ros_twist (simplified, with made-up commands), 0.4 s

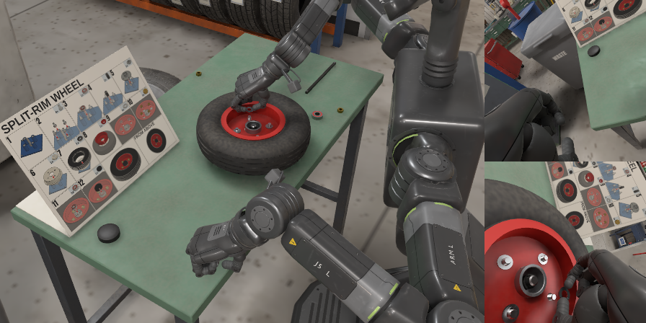R 452 -167 96, 10 -21 -97, 90 44 0, 7, tips 18 31 106, 18 61 108, 6 45 65, -10 42 58, -21 42 52. L 372 421 169, 0 0 -100, -100 0 0, 9, tips 18 -30 106, 18 -65 108, 6 -43 74, -10 -40 66, -22 -39 59. Base. Camera 184 972 940, 18 -73 -66, -97 -24 0

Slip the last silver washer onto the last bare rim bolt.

right_twist: {linear: {x: -0.001, y: -0.001, z: -0.029}, angular: {x: 0.00, y: 0.00, z: 0.00}}
right_gripper: {position: 0.003}
right_thumb: {thumb_x: 0.000, thumb_y: 0.000, thumb_z: 0.000}
right_index: {index_x: 0.000, index_y: 0.000, index_z: 0.000}
right_middle: {middle_x: 0.000, middle_y: 0.000, middle_z: 0.000}
right_ring: {ring_x: 0.000, ring_y: 0.000, ring_z: 0.000}
right_little: {little_x: 0.000, little_y: 0.000, little_z: 0.000}
left_twist: {linear: {x: 0.000, y: -0.001, z: 0.000}, angular: {x: 0.00, y: 0.00, z: 0.00}}
left_gripper: {position: 0.010}
left_thumb: {thumb_x: 0.000, thumb_y: 0.000, thumb_z: 0.000}
left_index: {index_x: 0.000, index_y: 0.000, index_z: 0.000}
left_middle: {middle_x: 0.000, middle_y: 0.000, middle_z: 0.000}
left_ring: {ring_x: 0.000, ring_y: 0.000, ring_z: 0.000}
left_little: {little_x: 0.000, little_y: 0.000, little_z: 0.000}
cmd_vel: {linear: {x: 0.000, y: 0.000}, angular: {z: 0.000}}
